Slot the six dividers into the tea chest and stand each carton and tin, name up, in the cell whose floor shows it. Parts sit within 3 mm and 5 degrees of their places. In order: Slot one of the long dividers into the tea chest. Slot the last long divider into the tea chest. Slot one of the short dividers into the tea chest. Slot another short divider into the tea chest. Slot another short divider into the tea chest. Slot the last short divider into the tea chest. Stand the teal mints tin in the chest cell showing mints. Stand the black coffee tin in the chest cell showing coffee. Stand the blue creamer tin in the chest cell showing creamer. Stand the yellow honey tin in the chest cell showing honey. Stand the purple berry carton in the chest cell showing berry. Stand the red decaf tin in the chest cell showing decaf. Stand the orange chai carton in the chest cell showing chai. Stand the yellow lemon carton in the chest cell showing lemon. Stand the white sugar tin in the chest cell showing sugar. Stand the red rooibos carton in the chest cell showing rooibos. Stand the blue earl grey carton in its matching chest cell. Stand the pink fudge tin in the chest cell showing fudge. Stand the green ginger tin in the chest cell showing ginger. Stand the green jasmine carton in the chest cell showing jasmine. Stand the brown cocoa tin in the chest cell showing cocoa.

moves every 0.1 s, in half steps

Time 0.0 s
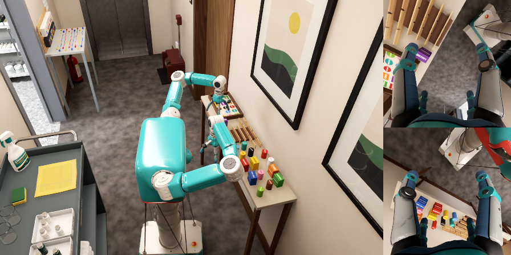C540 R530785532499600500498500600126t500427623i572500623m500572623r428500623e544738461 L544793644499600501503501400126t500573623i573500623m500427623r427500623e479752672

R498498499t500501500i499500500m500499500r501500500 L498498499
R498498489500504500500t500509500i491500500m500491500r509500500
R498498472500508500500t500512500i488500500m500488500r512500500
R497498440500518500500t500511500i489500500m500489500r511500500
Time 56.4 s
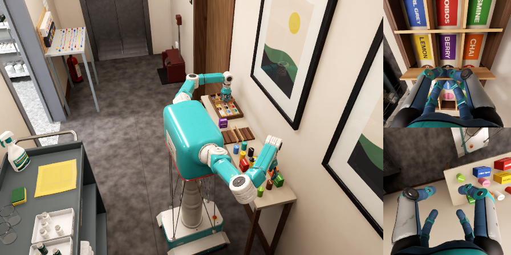C540 R595787494500600500572500570059t500464623i536500623m500536623r464500623e553742436 L567838735496600496552505585002t500507622i508500622m500492622r492500622e502780713

L503504499
L502502501500502500500
L499498504500506500500
L499498504498506499500
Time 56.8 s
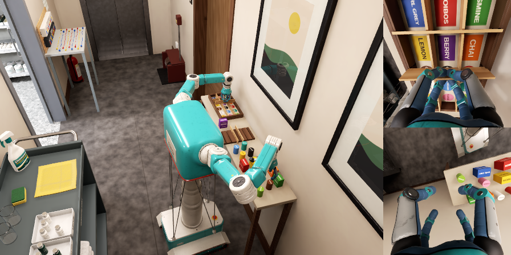C540 R595787494500600500572500570059t500464623i536500623m500536623r464500623e553742436 L568839735495600496554506584002t500507622i508500622m500492622r492500622e502780713

L499500504500506500500
hold
L498502503501500498500
L497506501501496496500
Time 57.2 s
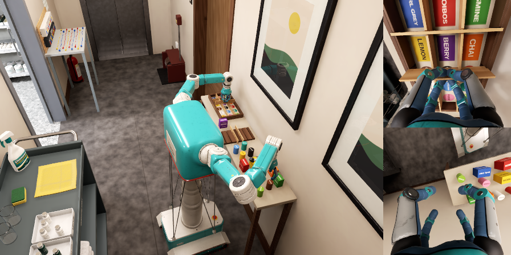C540 R595787494500600500572500570059t500464623i536500623m500536623r464500623e553742436 L568840735496600496554505584002t500507622i508500622m500492622r493500622e502781713

L497508501501496496500
L497508498501498496500
L497506498502498497500
L498506499
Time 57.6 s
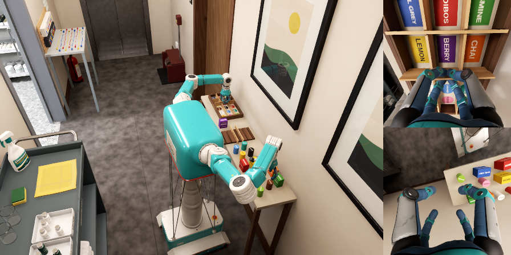C540 R595787494500600500572500570059t500464623i536500623m500536623r464500623e553742436 L567842735499600497553503585002t500507622i508500622m500492622r492500622e500781713

L498508499
L498510499
L500508500
L500506500
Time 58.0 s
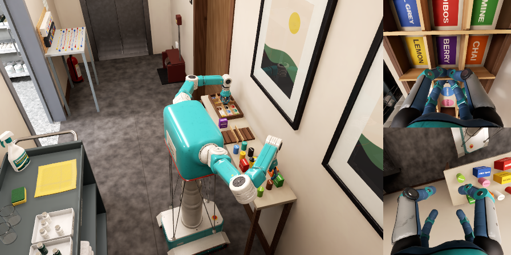C540 R595787494500600500572500570059t500464623i536500623m500536623r464500623e553742436 L567844735499600497553503585002t500507622i508500622m500492622r492500622e500782713

L498504499t500475481i464501463m500536463r535501467
L498502499
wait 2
Lt500487491i478501484m500522484r521501486
Lt500501500i499500500m500501500r501500500
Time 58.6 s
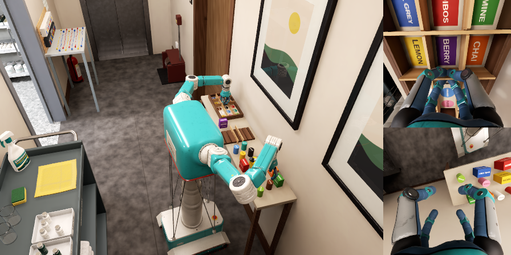C540 R595787494500600500572500570059t500464623i536500623m500536623r464500623e553742436 L567845735499600497553503585002t500508622i508500622m500492622r492500622e500783713

Lt500501500i501500500m500499500r499500500
Lt500502500i503500500m500498500r498500500
Lt500503499i503500499m500497499r497500499
Lt500507500i507500500m500493500r493500500
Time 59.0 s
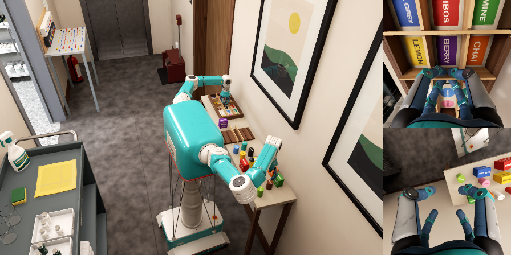C540 R595787494500600500572500570059t500464623i536500623m500536623r464500623e553742436 L567845735499600497553503585008t500511622i511500622m500489623r489500623e500783713

Lt500508501i508500501m500492500r492500500
Li506500501
Lt500502501r493500501
Li505500501m500495502r492500502
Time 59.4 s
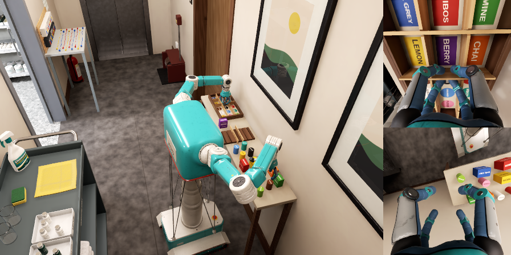C540 R595787494500600500572500570059t500464623i536500623m500536623r464500623e553742436 L567845735499600497553503585018t500518623i515500622m500486621r487500621e500783713

L498488499m500494502r491500502
L499472497i506500502m500493502r490500503
L501452477501510498500
L505434443499530497500i500500501m500500501r500500501
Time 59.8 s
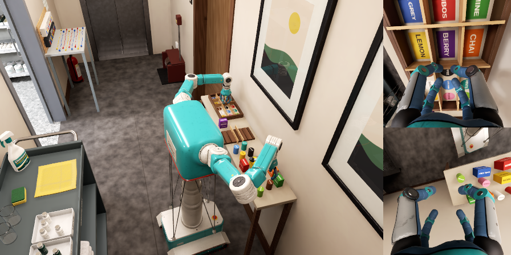C540 R595787494500600500572500570059t500464623i536500623m500536623r464500623e553742436 L568838731499600497558503581025t500518623i520500624m500480623r478500624e499780714

L505440411501546498500i498500500m500502500r503500500
L507464386501556498500
L509486373501562498500r503500499
L511494370501564498500
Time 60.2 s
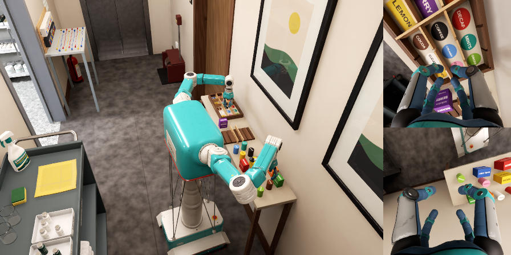C540 R595787494500600500572500570059t500464623i536500623m500536623r464500623e553742436 L570832706500600499587501549023t500518623i518500624m500481624r481500623e498777714

L511498367501562498500r501500500
L510498369500562500500
L510496369498564499500
L511496370499562497500
